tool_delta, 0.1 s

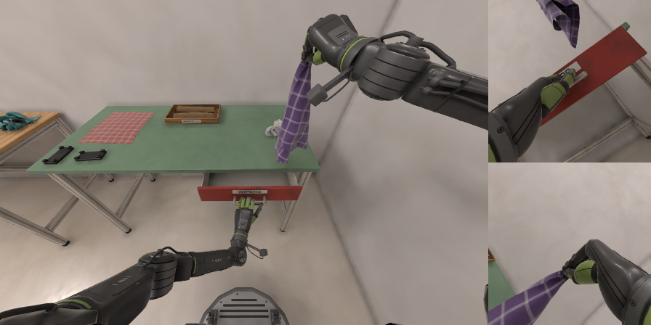R 161 102 483, -1 50 87, -45 -78 44, 0, tips 14 44 124, 21 49 125, 3 52 126, -13 47 121, -27 49 109. L 29 708 397, 16 54 83, -12 84 -53, 0, tips 64 -95 80, 23 -83 106, 5 -85 111, -13 -78 105, -28 -95 106. Base. Head 0 45. Camera 1420, 0 71 71, 100 0 0

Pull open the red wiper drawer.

R500500500t505529485i498484493m501491495r500500500l500500500 L504512483501500500500t500499500i500503499m500500500r500500500l500499500 B500500500
